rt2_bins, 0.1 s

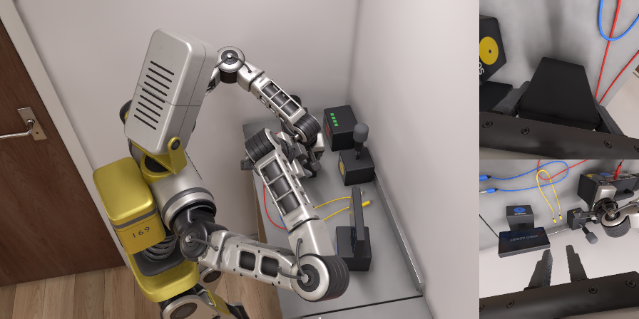R 340 -157 1205, 56 12 -82, 16 96 24, 24. L 468 59 943, 11 27 -96, -93 37 0, 90. Base. Camera -78 -821 2186, 23 60 -77, 89 -44 -8

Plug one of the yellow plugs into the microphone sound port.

0 128 128 128 128 128 128 198 128 128 128 128 127 127 83 128 128 128
